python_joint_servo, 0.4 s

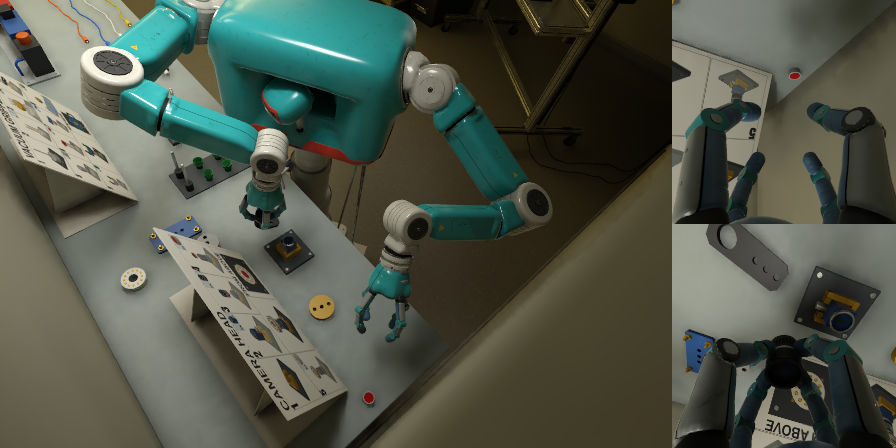R joints 100 20 -92 108 -88 77 -106, 318 -5 128, 6 -12 -99, 84 53 -2, 27, tips 0 -20 122, 20 0 122, 0 20 122, -20 0 122. L joints 31 60 -30 126 36 -85 8, 489 321 162, 65 6 -76, -54 73 -41, 60, tips 0 37 123, 37 0 123, 0 -37 123, -37 0 123. Torso joints 510. Base. Camera 797 275 920, -55 -12 -83, -32 94 8
right.servo_j([1.742, 0.344, -1.611, 1.883, -1.532, 1.338, -1.849])
right.gripper.move(0.027)
right.move_thumb(0.000, -0.020, 0.122)
right.move_index(0.020, 0.000, 0.122)
right.move_middle(0.000, 0.020, 0.122)
right.move_ring(-0.020, 0.000, 0.122)
left.servo_j([0.548, 1.050, -0.525, 2.205, 0.636, -1.483, 0.148])
left.gripper.move(0.060)
left.move_thumb(0.000, 0.037, 0.123)
left.move_index(0.037, 0.000, 0.123)
left.move_middle(0.000, -0.037, 0.123)
left.move_ring(-0.037, 0.000, 0.123)
torso.move(0.510)
base.move(0.000, 0.000, 0.000)

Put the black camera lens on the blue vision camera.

right.servo_j([1.685, 0.246, -1.554, 1.729, -1.534, 1.280, -2.480])
right.gripper.move(0.012)
right.move_thumb(0.000, -0.007, 0.115)
right.move_index(-0.002, 0.000, 0.111)
right.move_middle(0.000, -0.001, 0.111)
right.move_ring(0.001, 0.000, 0.110)
left.servo_j([0.549, 1.049, -0.526, 2.205, 0.636, -1.485, 0.148])
base.move(0.000, 0.000, 0.001)
